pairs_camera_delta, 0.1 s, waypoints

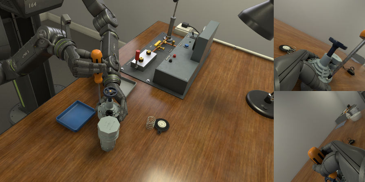R -93 -69 543, 97 22 9, -8 65 -76, 8, tips 14 25 104, 20 47 104, 7 44 104, -9 36 47, -18 35 43. L -94 73 646, -43 77 -47, -90 -36 24, 72, tips 11 1 104, 18 -88 105, 3 -79 106, -11 -77 103, -23 -77 90. Camera 566, 12 -73 -67

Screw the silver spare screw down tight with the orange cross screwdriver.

R: position x=+2 y=+1 z=-1 rotation rx=-1.7 ry=+12.7 rz=+10.3 grip=-8 thumb thumb_x=-1 thumb_y=+20 thumb_z=-7 index index_x=-2 index_y=-9 index_z=-4 middle middle_x=-3 middle_y=-9 middle_z=-5 ring ring_x=+0 ring_y=-1 ring_z=+0 little little_x=+0 little_y=+0 little_z=+0 | L: position x=+0 y=+0 z=+1 rotation rx=+0.6 ry=-0.4 rz=+0.3 grip=-15 thumb thumb_x=+2 thumb_y=-20 thumb_z=+1 index index_x=-1 index_y=+10 index_z=+2 middle middle_x=-1 middle_y=+14 middle_z=-1 ring ring_x=+1 ring_y=+1 ring_z=+0
